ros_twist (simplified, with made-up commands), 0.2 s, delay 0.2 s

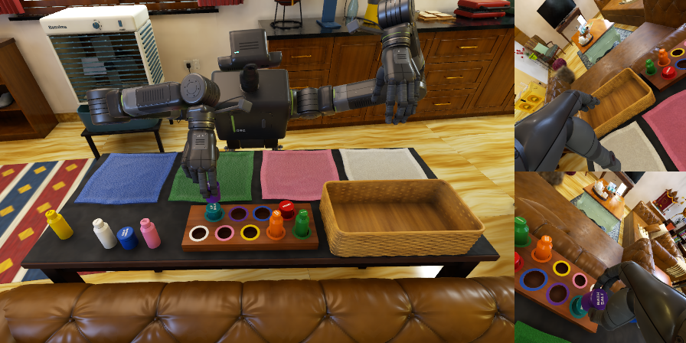R 594 -91 131, 0 -1 -100, 100 0 0, 32, tips 15 22 124, 24 69 125, 6 70 125, -10 42 56, -22 42 51. L 457 342 259, 0 0 -100, -100 1 0, 96, tips 15 12 123, 21 -106 124, 4 -106 125, -13 -107 122, -28 -104 102. Base. Camera 1077 21 572, -77 0 -64, 1 100 -2

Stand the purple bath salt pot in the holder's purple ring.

right_twist: {linear: {x: 0.002, y: 0.079, z: -0.075}, angular: {x: 0.00, y: 0.00, z: 0.00}}
right_gripper: {position: 0.018}
right_thumb: {thumb_x: 0.000, thumb_y: 0.000, thumb_z: 0.000}
right_index: {index_x: 0.000, index_y: 0.000, index_z: 0.000}
right_middle: {middle_x: 0.000, middle_y: 0.000, middle_z: 0.000}
right_ring: {ring_x: 0.000, ring_y: 0.000, ring_z: 0.000}
right_little: {little_x: 0.000, little_y: 0.000, little_z: 0.000}
left_twist: {linear: {x: 0.000, y: 0.002, z: -0.001}, angular: {x: 0.00, y: 0.00, z: 0.00}}
left_gripper: {position: 0.096}
left_thumb: {thumb_x: 0.000, thumb_y: 0.000, thumb_z: 0.000}
left_index: {index_x: 0.000, index_y: 0.000, index_z: 0.000}
left_middle: {middle_x: 0.000, middle_y: 0.000, middle_z: 0.000}
left_ring: {ring_x: 0.000, ring_y: 0.000, ring_z: 0.000}
left_little: {little_x: 0.000, little_y: 0.000, little_z: 0.000}
cmd_vel: {linear: {x: 0.000, y: 0.000}, angular: {z: 0.00}}
